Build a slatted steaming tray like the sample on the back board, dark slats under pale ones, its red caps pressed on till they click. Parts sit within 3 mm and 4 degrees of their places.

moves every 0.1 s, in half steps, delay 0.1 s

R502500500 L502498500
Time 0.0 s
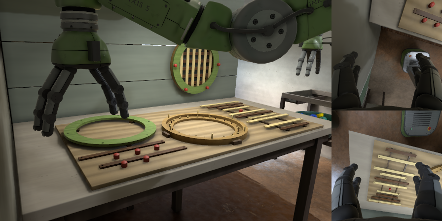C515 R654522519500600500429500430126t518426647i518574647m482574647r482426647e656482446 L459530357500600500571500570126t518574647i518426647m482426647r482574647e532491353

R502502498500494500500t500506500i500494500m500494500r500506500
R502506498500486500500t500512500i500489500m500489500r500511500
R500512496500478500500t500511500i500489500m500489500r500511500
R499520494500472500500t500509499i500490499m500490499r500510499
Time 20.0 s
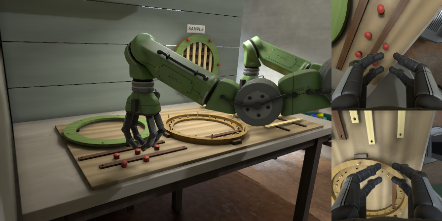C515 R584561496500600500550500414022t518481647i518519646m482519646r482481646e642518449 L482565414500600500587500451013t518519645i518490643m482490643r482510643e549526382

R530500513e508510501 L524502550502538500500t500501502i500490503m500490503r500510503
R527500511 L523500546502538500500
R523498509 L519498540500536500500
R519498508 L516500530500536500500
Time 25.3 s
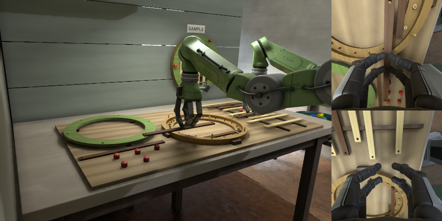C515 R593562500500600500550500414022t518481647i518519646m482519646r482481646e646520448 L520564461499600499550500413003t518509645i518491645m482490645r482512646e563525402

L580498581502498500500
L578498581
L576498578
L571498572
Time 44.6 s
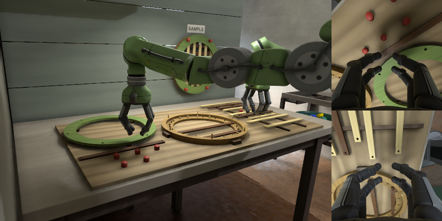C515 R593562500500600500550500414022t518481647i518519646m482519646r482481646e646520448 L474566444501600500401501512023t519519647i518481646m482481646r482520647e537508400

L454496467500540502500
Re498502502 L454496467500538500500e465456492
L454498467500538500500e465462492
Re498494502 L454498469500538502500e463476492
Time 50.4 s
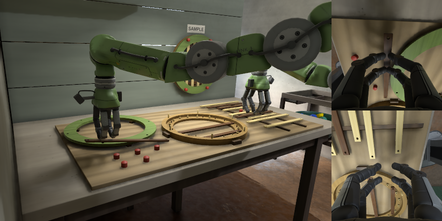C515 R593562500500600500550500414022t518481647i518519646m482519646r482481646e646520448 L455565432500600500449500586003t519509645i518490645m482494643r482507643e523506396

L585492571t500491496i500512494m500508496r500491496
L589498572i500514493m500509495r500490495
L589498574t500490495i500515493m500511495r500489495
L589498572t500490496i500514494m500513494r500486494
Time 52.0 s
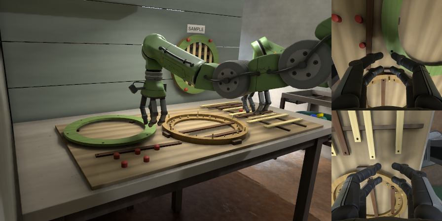C515 R593562500500600500550500414022t518481647i518519646m482519646r482481646e646520448 L487563460499600500449500586019t519518647i518483646m482483646r482517646e543517408

hold
hold
L502498496500492500500
L502498496500480500500
L503500492500472500500
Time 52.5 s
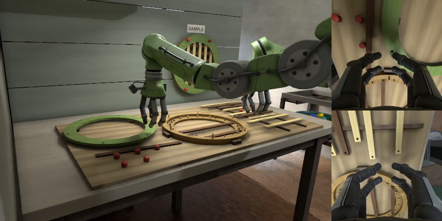C515 R593562500500600500550500414022t518481647i518519646m482519646r482481646e646520448 L487563460499600500447500585023t519520647i518480647m482480647r482520647e543517408

L505500489500466500500
L504500483500462500500
L506500479500462500500
L507500475500462500500
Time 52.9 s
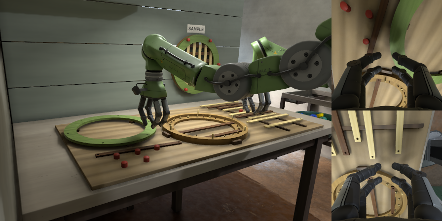C515 R593562500500600500550500414022t518481647i518519646m482519646r482481646e646520448 L488564457500600500426500567023t519520647i518480647m482480647r482520647e544520406

L509502473500462500500
L508502469500462500500
L510502465500462500500
L510502465500462500500
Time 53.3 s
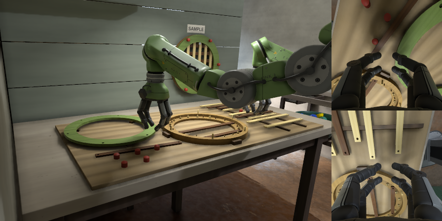C515 R593562500500600500550500414022t518481647i518519646m482519646r482481646e646520448 L489564453499600500411499546023t519520647i518480647m482480647r482520647e545523403

L510502465500462500500
L510502465500462498500
L510500465500462498500
L508502467500462500500
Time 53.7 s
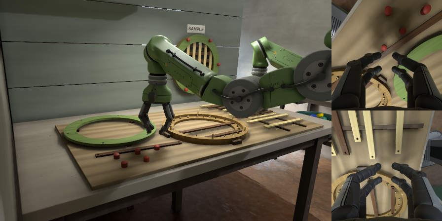C515 R593562500500600500550500414022t518481647i518519646m482519646r482481646e646520448 L491565445499600500402499520023t519520647i518480647m482480647r482520647e548527399

L509502471500464500500
L507500473500462500500
L505500477500462500500
L506500483498462498500
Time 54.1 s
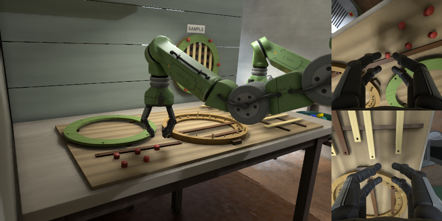C515 R593562500500600500550500414022t518481647i518519646m482519646r482481646e646520448 L492565439499600501400499492023t519520647i518480647m482480647r482520647e550530395

L507500487498464498500
L503506492500468500500
L501516494500476500500
L502522496500486500500
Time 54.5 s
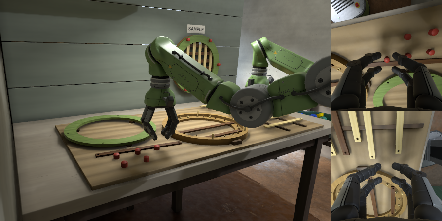C515 R593562500500600500550500414022t518481647i518519646m482519646r482481646e646520448 L493566436500600500406500466023t519520647i518480647m482480647r482520647e551531393

L502522498
L502516500
hold
hold
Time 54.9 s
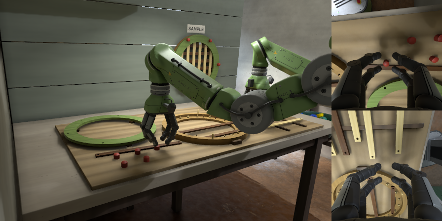C515 R593562500500600500550500414022t518481647i518519646m482519646r482481646e646520448 L493571436500600500408500460023t519520647i518480647m482480647r482520647e551534393

L504498498
hold
hold
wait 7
L504512500
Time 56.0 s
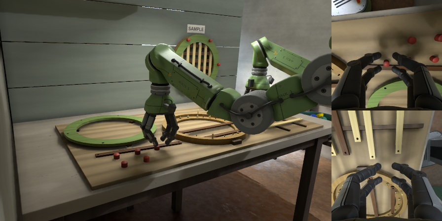C515 R593562500500600500550500414022t518481647i518519646m482519646r482481646e646520448 L493571436500600500408500460023t519520647i518480647m482480647r482520647e552535393

L504524500
L502526500
L502518500
L502512500
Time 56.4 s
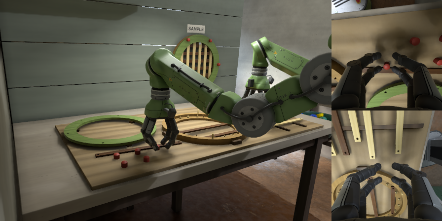C515 R593562500500600500550500414022t518481647i518519646m482519646r482481646e646520448 L494575436500600500408500460023t519520647i518480647m482480647r482520647e552537392

hold
L502500498
hold
hold
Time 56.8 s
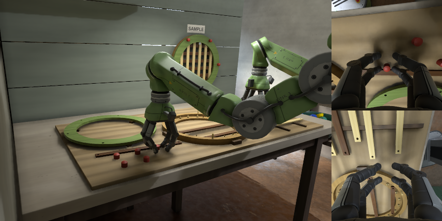C515 R593562500500600500550500414022t518481647i518519646m482519646r482481646e646520448 L494577436500600500408500460023t519520647i518480647m482480647r482520647e553537392

hold
Lt500494500i500505500m500505500r500495500
hold
Lt500494500i500505500m500505500r500495500
Lt500494500i500505500m500505500r500495500
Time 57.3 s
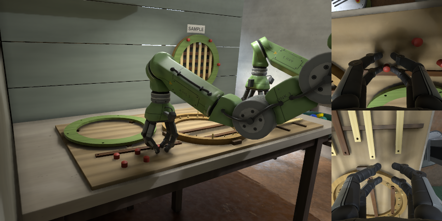C515 R593562500500600500550500414022t518481647i518519646m482519646r482481646e646520448 L494577436500600500408500460014t519514647i518484647m482484647r482517647e553537392

Lt500495500i500505500m500501500r500499500
Lt500494500i500505500
Lt500494500i500505500r500500499
Li500505500
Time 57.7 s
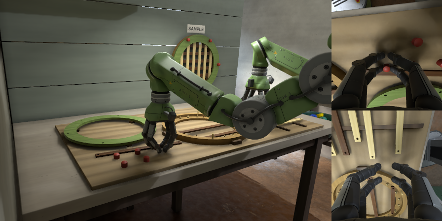C515 R593562500500600500550500414022t518481647i518519646m482519646r482481646e646520448 L494577436500600500408500460002t519508647i518489647m482484647r482516647e553537392

Li500505500
Lt500498499i500502499m500503499r500497499
Lt500494497i500507497m500509497r500492498
Lt500496498i500505498m500507498r500494499
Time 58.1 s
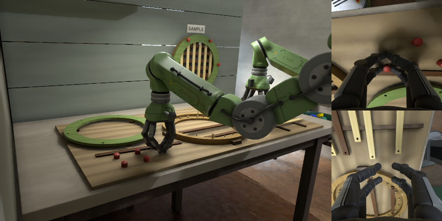C515 R593562500500600500550500414022t518481647i518519646m482519646r482481646e646520448 L494577436500600500408500460000t519505647i518492647m482485647r482516646e553537392

Li500505497m500506498r500495498
L502494500r500495498
L502490498i500504498
L503490492
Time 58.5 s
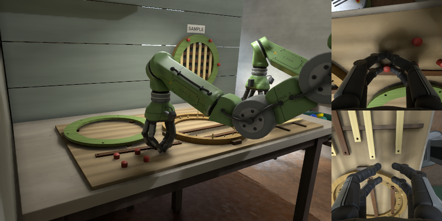C515 R593562500500600500550500414022t518481647i518519646m482519646r482481646e646520448 L494576436500600500408500460000t519504647i518492646m482486647r482516646e553537392

L508490483
L513492474
L514494466
L518498462
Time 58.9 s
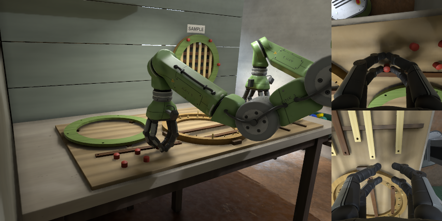C515 R593562500500600500550500414022t518481647i518519646m482519646r482481646e646520448 L495575432500600500408500460000t519504647i518492646m482486647r482516646e554538390

L516502466
L513504472
L510506479t500498498i500504498
L507506487
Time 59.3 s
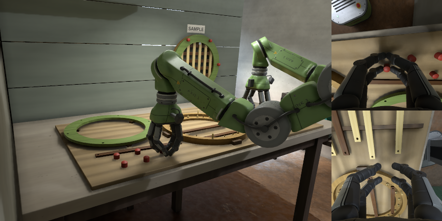C515 R593562500500600500550500414022t518481647i518519646m482519646r482481646e646520448 L498575426500600500408500460000t519504647i518492646m482486647r482516646e558540386

L504506496
L502504498
L502502500
hold
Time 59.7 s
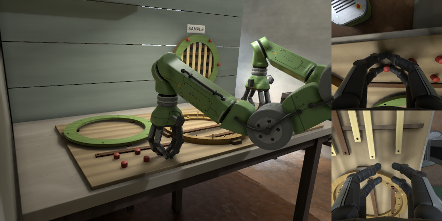C515 R593562500500600500550500414022t518481647i518519646m482519646r482481646e646520448 L499577425500600500408500460000t519505646i518492646m482486647r482516646e559541385

hold
Li500503499
hold
Lt500499499i500502499m500504498
Lt500506500i500496500m500501499r500499499
Lt500513501i500490501m500497500r500502500
Lt500514501i500488501m500496500r500503500
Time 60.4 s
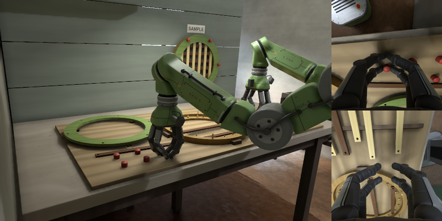C515 R593562500500600500550500414022t518481647i518519646m482519646r482481646e646520448 L499577425500600500408500460000t519507646i518492646m482485646r482516646e559541385

Lm500496500r500503500
Lt500503500i500496500
hold
hold
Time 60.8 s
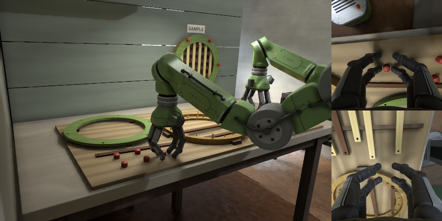C515 R593562500500600500550500414022t518481647i518519646m482519646r482481646e646520448 L499577425500600500408500460023t519520647i518480647m482481647r482519646e559541385

L502490498
L502474498
L502460500500496500500
L500448500500488500500
L500452502500478500500
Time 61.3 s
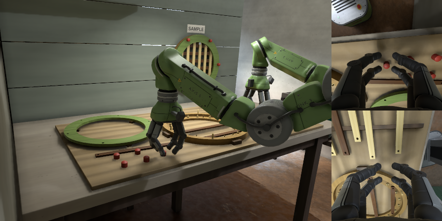C515 R593562500500600500550500414022t518481647i518519646m482519646r482481646e646520448 L499572425500600500409500459023t519520647i518480647m482480647r482519646e559538385

L498468504500468500500
Re498502502 L497486506500462500500e496478504
L495496509500460500500e495484507
L493500513500462500500
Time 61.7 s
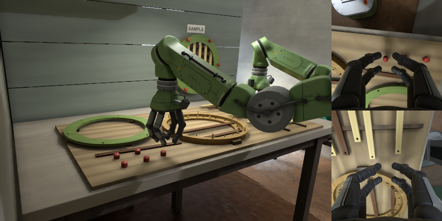C515 R593562500500600500550500414022t518481647i518519646m482519646r482481646e646520448 L498565426500600500420500440023t519520647i518480647m482480647r482519646e558530385

L492498515500462500500
L490498517500460502500
L488498520500460502500
L486498522502462500500
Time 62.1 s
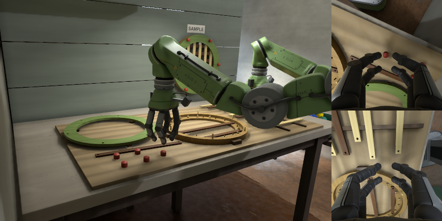C515 R593562500500600500550500414022t518481647i518519646m482519646r482481646e646520448 L496565429500600499440500420023t519520647i518480647m482480647r482520646e555530388

L485498524502462500500
L485498524500462500500
L485498526500462502500
L487498524500460502500
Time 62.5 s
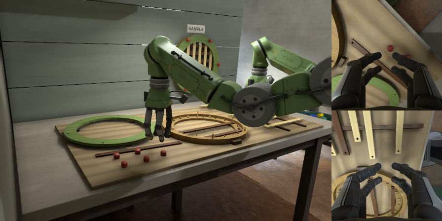C515 R593562500500600500550500414022t518481647i518519646m482519646r482481646e646520448 L492565434500600500465500406023t519520647i518480647m482480647r482520646e551529392

L488496522500460500500
L488496520500462500500
L490498517502462502500
L492498515502462502500
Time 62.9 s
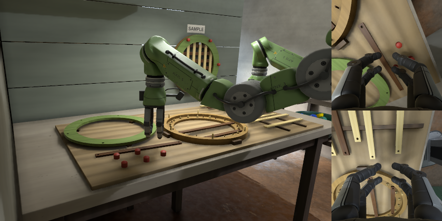C515 R593562500500600500550500414022t518481647i518519646m482519646r482481646e646520448 L489565439500600499494499400023t519520647i518480647m482480647r482520646e547529396

L493498513500462500500
L495498509500460500500
L499498506500460500500
L500506504500468502500
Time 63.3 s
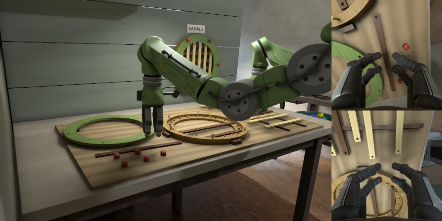C515 R593562500500600500550500414022t518481647i518519646m482519646r482481646e646520448 L487566442500600499523499403023t519520647i518480647m482480647r482520646e545528398

L500520502500478502500
L500528500500486500500
L502528498
L502520498
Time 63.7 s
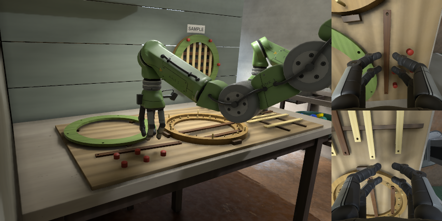C515 R593562500500600500550500414022t518481647i518519646m482519646r482481646e646520448 L487569443500600499540499408023t519520647i518480647m482480647r482520646e545530399

L502508498
hold
hold
hold
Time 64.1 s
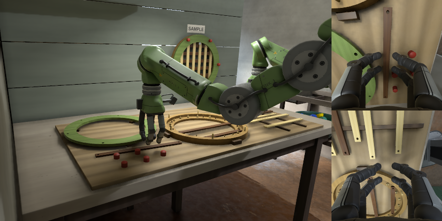C515 R593562500500600500550500414022t518481647i518519646m482519646r482481646e646520448 L487572443500600499540499409023t519520647i518480647m482480647r482520646e545531398

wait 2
L500510498
L500522498502502502500
L500524498
L502518498
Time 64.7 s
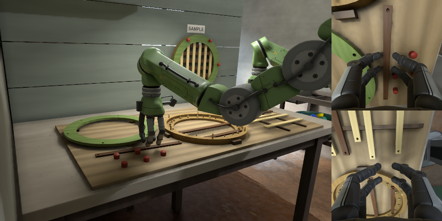C515 R593562500500600500550500414022t518481647i518519646m482519646r482481646e646520448 L486575443500600500540500408023t519520647i518480647m482480647r482520646e546532398

L502510500
L502504500
L502500500
hold
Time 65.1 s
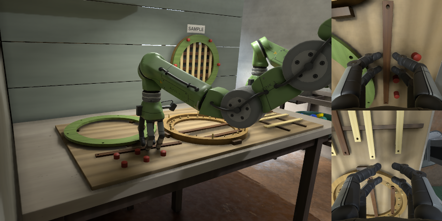C515 R593562500500600500550500414022t518481647i518519646m482519646r482481646e646520448 L486577443499600500540500408022t519520647i518481646m482480647r482520646e546533397

hold
Lt500495500i500505500m500505500r500496500
hold
L502500498t500495500m500505500r500496500
Lt500495500i500505500m500505500r500496500
Lt499500500i500501500m500505500r500496500
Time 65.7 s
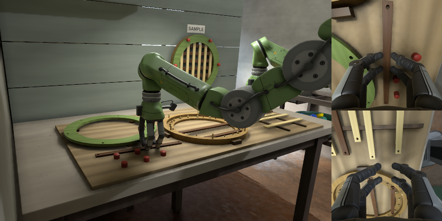C515 R593562500500600500550500414022t518481647i518519646m482519646r482481646e646520448 L486577443500600500540500408015t519515647i518484647m482485647r482516646e546533397

Lt500499500i500502500m500502500r500499500
Lt500493497i500510496m500509496r500492496
Li500509496
Lr500492497
Lm500506498r500494499
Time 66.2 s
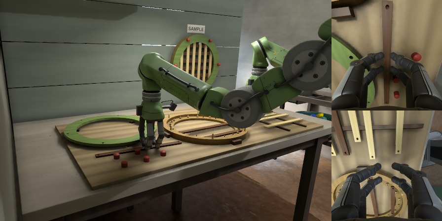C515 R593562500500600500550500414022t518481647i518519646m482519646r482481646e646520448 L486577443499600500540501408011t519514646i518487646m482488646r482513645e546533397

Li500505498m500505498r500494498
Lt500498500i500507498m500507498r500493498
Lt500497499i500508497m500508497r500492497
Lt500496498i500509496m500509496r500490496
Lt500495498i500510496m500510496r500489496
L502496498i500512495m500512495r500488495
L502480498t500493497i500513494m500513494r500486494
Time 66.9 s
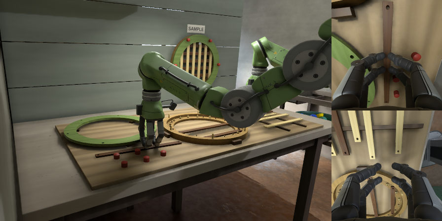C515 R593562500500600500550500414022t518481647i518519646m482519646r482481646e646520448 L486577443499600500540501408003t519509645i518490645m482490645r482512645e546532397

L504458504500500500500t500492496i500514493m500514493r500485493
L513438511t500491496i500515493m500515493r500484493
L531438527500498500500t500490495i500516492m500516492r500482492
L552456548t500489495i500517492m500518491r500481491
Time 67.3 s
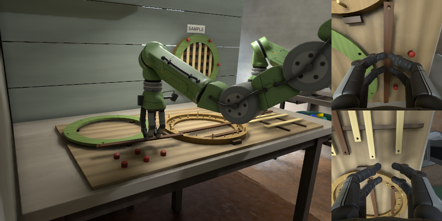C515 R593562500500600500550500414022t518481647i518519646m482519646r482481646e646520448 L488568445499600500540501408003t518509645i518490645m482491645r482512645e546530399

L568476566500498500500t500489494i500518491r500480490
L575488576500496500500
L580496577500496498500
L580498577500494498500
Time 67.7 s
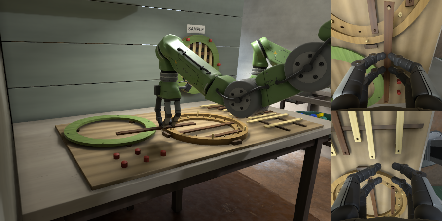C515 R593562500500600500550500414022t518481647i518519646m482519646r482481646e646520448 L502563459499600500542500409003t518509645i518490645m482491645r482512646e551528405

L580498577500494500500
L577498575500494500500
L577498575502494500500
L580498577502494500500
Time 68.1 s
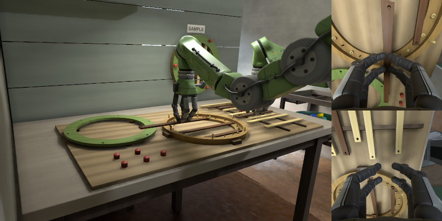C515 R593562500500600500550500414022t518481647i518519646m482519646r482481646e646520448 L518563477500600499546500411003t518509645i518490645m482491645r482512646e557527414

L580496577502494500500
L580496577
L575498572502496500500
L568498566
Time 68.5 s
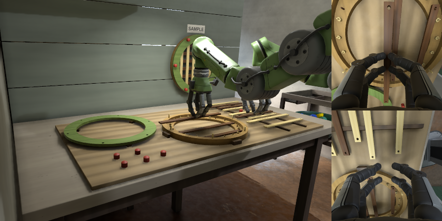C515 R593562501500600500550500414022t518481647i518519646m482519646r482481646e646520448 L535563494500600499549500413003t518509645i518490645m482491645r482512646e564522424

L552504550502498500500
L532518529
L513526511
L504528500
